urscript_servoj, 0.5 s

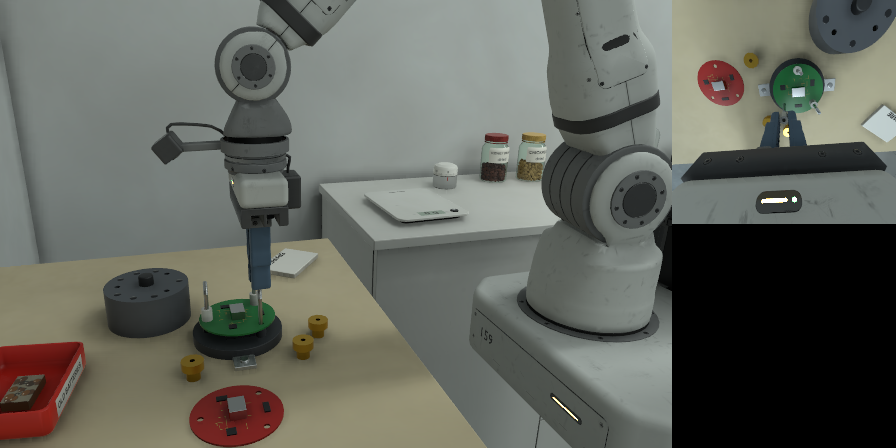R joints 7 13 124 0 43 -6, 464 -51 89, 1 0 -100, -2 -100 0, 11. Torso joints 484. Base. Camera 552 519 343, -28 -90 -32, -96 29 1
servoj([0.1252, 0.2227, 2.1647, -0.0008, 0.7487, -0.1063])
rq_move(229)
set_torso([0.484])
set_base([0.000, 0.000, 0.0000])

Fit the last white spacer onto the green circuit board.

servoj([0.1250, 0.2453, 2.1745, -0.0004, 0.7165, -0.1059])
rq_move(240)
